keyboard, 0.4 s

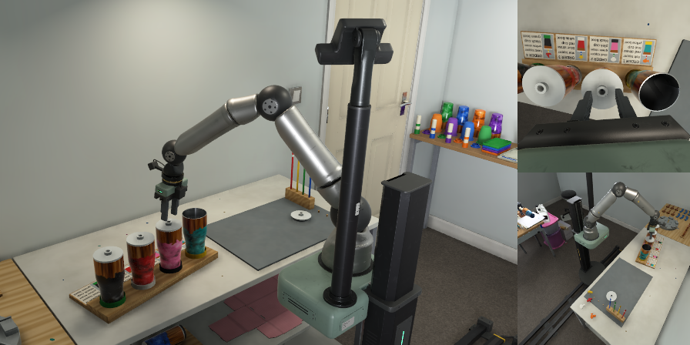R -274 757 1485, -13 99 7, 49 0 87, 40. Base. Camera 986, 1 38 93, 100 -2 0

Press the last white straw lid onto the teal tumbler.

> d59 r30 w53 e4
